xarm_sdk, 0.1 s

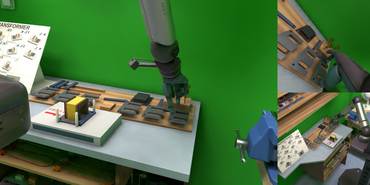R 605 -239 62, -1 -23 -97, 100 6 -2, 86, tips 15 12 124, 24 130 110, 4 96 126, -10 40 66, -21 39 59. Base. Camera -103 -341 361, 89 29 -34, 33 -94 6
arm.set_servo_cartesian([605.2, -239.0, 61.9, -178.8, 13.3, 93.6])
arm.set_gripper_position(763)
arm.move_thumb(14.6, 11.9, 124.4)
arm.move_index(24.0, 130.2, 110.2)
arm.move_middle(3.9, 96.0, 125.6)
arm.move_ring(-9.9, 40.2, 65.9)
arm.move_little(-21.1, 38.5, 59.0)
base.move(0.0, 0.0, 0.0)

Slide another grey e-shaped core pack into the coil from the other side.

arm.set_servo_cartesian([606.7, -241.7, 55.1, -178.9, 13.8, 93.5])
arm.set_gripper_position(768)
arm.move_thumb(14.6, 11.7, 124.4)
arm.move_index(24.7, 130.9, 109.7)
arm.move_middle(3.9, 95.9, 125.6)
arm.move_ring(-10.0, 40.3, 65.5)
arm.move_little(-20.7, 38.6, 59.1)
base.move(-0.2, 0.0, 0.0)
